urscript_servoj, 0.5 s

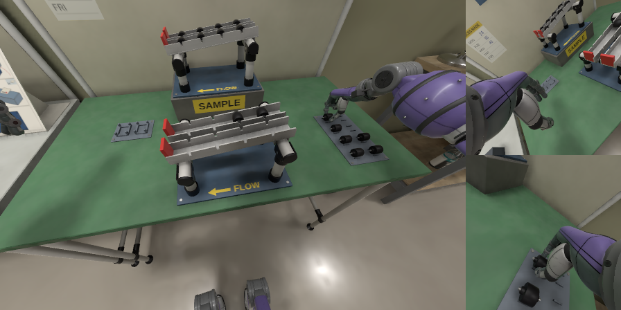R joints 73 67 -40 76 71 -56 2, 578 -481 892, 0 0 -100, 100 -1 0, 13, tips 15 27 124, 15 65 125, 7 44 69, -10 40 60. L joints 152 93 -96 125 94 -78 18, 409 329 1097, 0 0 -100, -96 29 0, 46, tips 15 -16 124, 24 -77 125, 7 -77 126, -10 -40 66. Torso joints 405. Base. Head -11 52. Camera 169 -15 1278, 60 -12 -79, -20 -98 0
servoj([1.2679, 1.1652, -0.6920, 1.3206, 1.2436, -0.9705, 0.0332]) # right
rq_move(221) # right
set_thumb([0.015, 0.027, 0.124]) # right
set_index([0.015, 0.065, 0.125]) # right
set_middle([0.007, 0.044, 0.069]) # right
set_ring([-0.010, 0.040, 0.060]) # right
servoj([2.6455, 1.6182, -1.6761, 2.1860, 1.6404, -1.3527, 0.3115]) # left
rq_move(134) # left
set_thumb([0.015, -0.016, 0.124]) # left
set_index([0.024, -0.077, 0.125]) # left
set_middle([0.007, -0.077, 0.126]) # left
set_ring([-0.010, -0.040, 0.066]) # left
set_torso([0.405])
set_base([0.000, 0.000, 0.0000])
set_head([-0.1992, 0.9129])

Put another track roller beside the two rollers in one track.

servoj([1.3840, 1.2097, -0.6913, 1.5479, 1.3577, -1.1515, -0.0361]) # right
rq_move(255) # right
set_thumb([0.016, 0.039, 0.121]) # right
set_index([0.017, 0.051, 0.121]) # right
set_middle([0.007, 0.044, 0.064]) # right
set_ring([-0.010, 0.041, 0.057]) # right
rq_move(133) # left
set_thumb([0.015, -0.017, 0.124]) # left
set_index([0.024, -0.076, 0.125]) # left
set_middle([0.007, -0.076, 0.125]) # left
set_base([0.000, 0.000, 0.0001])
set_head([-0.2009, 0.9129])
